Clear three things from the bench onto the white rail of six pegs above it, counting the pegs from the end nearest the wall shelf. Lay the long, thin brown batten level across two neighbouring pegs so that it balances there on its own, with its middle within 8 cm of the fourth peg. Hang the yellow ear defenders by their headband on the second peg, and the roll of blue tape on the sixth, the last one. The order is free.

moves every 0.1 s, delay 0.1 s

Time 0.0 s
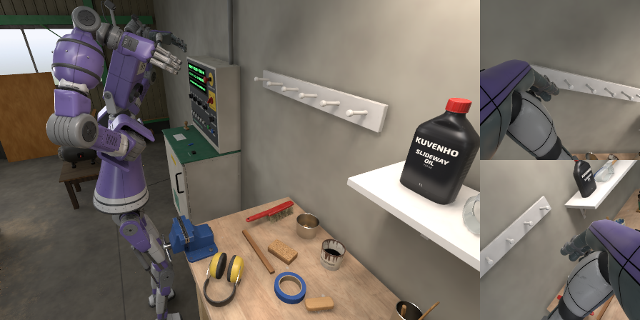C528 R440529472545553571580511441096t515488623i521606624m504606625r487607622e387566417 L424529573550555433415515450096t515512623i521394624m504394625r487393622e367568635

hold
R503504501499500501500t500506501i500494501m500494500r500494500
R507510501496500502500t500511501i500489501m500488500r500488500
R514520503492500504500t500511501i500488501m500488500r500488500
R521531505489500505500t500512500i500488500m500488500r500488500
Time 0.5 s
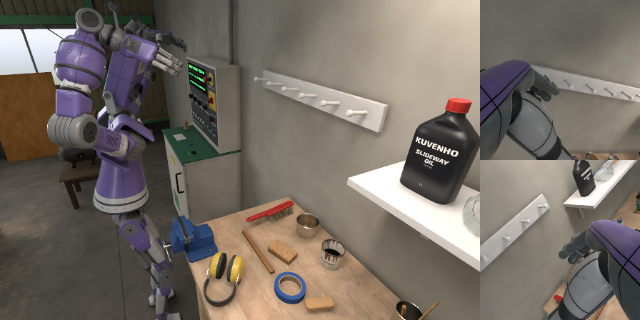C528 R443533472544559568580510441082t515498624i521595626m504596625r488596622e389566416 L423529573550555433415515450096t515512623i521394624m504394625r487393622e367568635

R527539505486500507500t500512500i500489500m500488500r500488500
R529543504485500507500t500505500i500498500m500498500r500494500
R528543503485500507500t501520499i500490500m500494500r500495500
R528545502485499507500t500504500i500497500r500497500
